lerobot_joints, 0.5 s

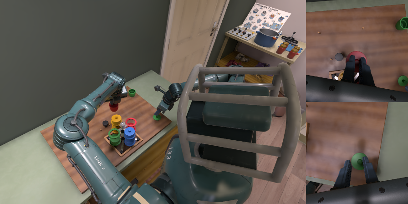R joints 108 68 -121 128 -108 58 43, 415 -247 80, 32 14 -94, 35 -94 -1, 26. L joints 106 5 -105 75 93 -69 -130, 558 -49 179, 33 -11 -94, -34 -94 -1, 11. Torso joints 432. Base. Camera 5 315 849, 44 -55 -71, -71 -70 9
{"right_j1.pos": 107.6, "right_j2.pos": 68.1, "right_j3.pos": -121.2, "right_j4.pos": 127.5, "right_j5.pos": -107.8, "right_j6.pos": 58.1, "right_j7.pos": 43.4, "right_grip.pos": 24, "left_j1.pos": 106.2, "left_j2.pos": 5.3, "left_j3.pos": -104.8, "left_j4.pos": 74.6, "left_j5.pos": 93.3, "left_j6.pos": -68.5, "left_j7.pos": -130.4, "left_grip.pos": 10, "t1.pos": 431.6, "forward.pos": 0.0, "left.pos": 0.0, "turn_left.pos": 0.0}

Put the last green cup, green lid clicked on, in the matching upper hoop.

{"right_j1.pos": 107.2, "right_j2.pos": 68.4, "right_j3.pos": -121.4, "right_j4.pos": 127.3, "right_j5.pos": -108.3, "right_j6.pos": 57.8, "right_j7.pos": 43.5, "right_grip.pos": 24, "left_j1.pos": 112.7, "left_j2.pos": 6.9, "left_j3.pos": -102.4, "left_j4.pos": 93.6, "left_j5.pos": 93.2, "left_j6.pos": -71.4, "left_j7.pos": -113.3, "left_grip.pos": 0, "t1.pos": 432.7, "forward.pos": 0.1, "left.pos": 0.1, "turn_left.pos": 0.0}
